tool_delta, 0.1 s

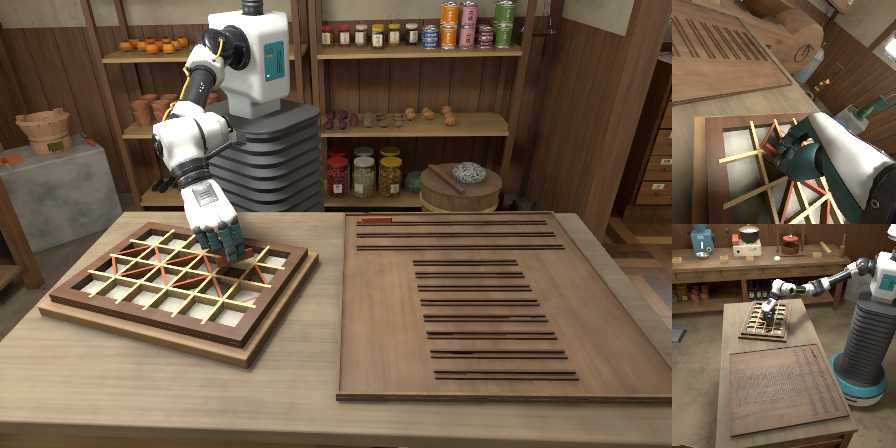R -197 458 705, 14 99 3, 49 -4 -87, 0, tips 15 39 124, 21 55 125, 5 53 123, -9 38 59, -21 38 54. Base. Camera 531, -1 50 87, 100 3 0

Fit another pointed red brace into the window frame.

R496500499500500499499t499513495i500494498m499495497r500500500l501500500 B500500500
